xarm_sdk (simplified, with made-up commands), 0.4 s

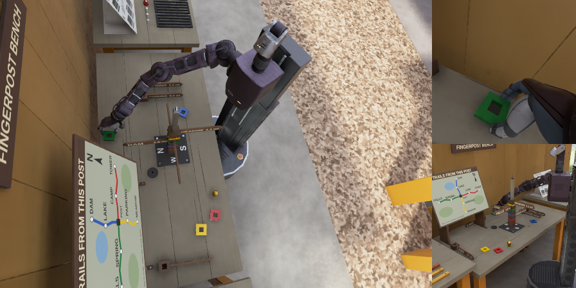R 642 -333 21, 18 23 -96, 79 -62 0, 49, tips 13 9 104, 20 70 105, 5 70 105, -8 34 50, -18 33 46. Base. Camera 741 280 1303, -38 -15 -91, -74 64 20
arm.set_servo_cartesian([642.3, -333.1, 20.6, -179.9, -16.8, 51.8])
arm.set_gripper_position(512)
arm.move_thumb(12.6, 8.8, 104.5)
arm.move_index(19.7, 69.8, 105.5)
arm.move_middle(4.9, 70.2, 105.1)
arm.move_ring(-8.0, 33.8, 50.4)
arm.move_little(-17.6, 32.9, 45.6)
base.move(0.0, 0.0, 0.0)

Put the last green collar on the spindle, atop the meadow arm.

arm.set_servo_cartesian([635.5, -321.3, 74.0, -180.0, -17.1, 57.6])
arm.set_gripper_position(355)
arm.move_thumb(13.8, 32.3, 100.3)
arm.move_index(18.8, 57.4, 104.2)
arm.move_middle(4.6, 58.3, 102.9)
arm.move_ring(-8.0, 34.7, 47.6)
arm.move_little(-17.6, 33.9, 43.9)
base.move(0.1, 0.1, 0.0)
